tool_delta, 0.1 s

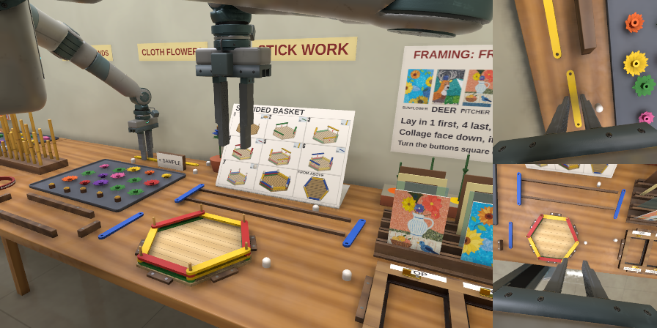R -25 158 601, 0 100 0, 88 0 -48, 36. L -438 425 1359, 0 100 0, -46 0 -89, 27. Base. Camera 440, 0 32 95, 100 1 0

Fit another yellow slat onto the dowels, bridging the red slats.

R500500500 L500500500500500500473 B500500500
